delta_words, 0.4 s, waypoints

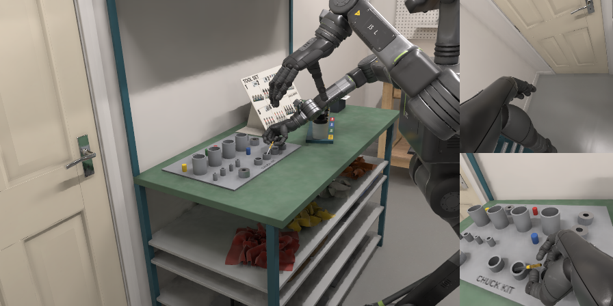R 138 620 1623, -40 71 -58, -82 0 57, 8, tips 18 30 107, 18 64 108, 6 43 74, -10 41 65, -22 39 59. L 146 246 943, 0 100 0, 99 0 13, 96, tips 15 12 123, 21 -106 124, 4 -106 125, -13 -107 122, -28 -104 102. Base. Camera 668, -2 37 93, 100 5 0

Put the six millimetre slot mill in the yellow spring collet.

R right 0 close 8t500505500i501491500m500500500r500500500l500500499 L right 0 tipaway 0 B500500500
